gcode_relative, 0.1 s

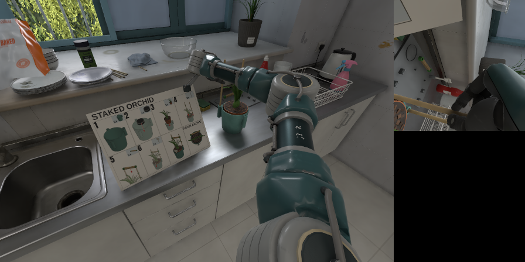R 528 -696 257, -39 -70 -60, 87 -49 1, 0, tips 15 36 125, 16 54 126, 6 44 66, -10 41 59, -22 40 54. Base. Head -48 40. Camera 110 -69 587, 51 -57 -65, -74 -67 0

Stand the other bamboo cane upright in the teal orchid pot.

G91 G1 X0.1 Y0.2 Z-4.8
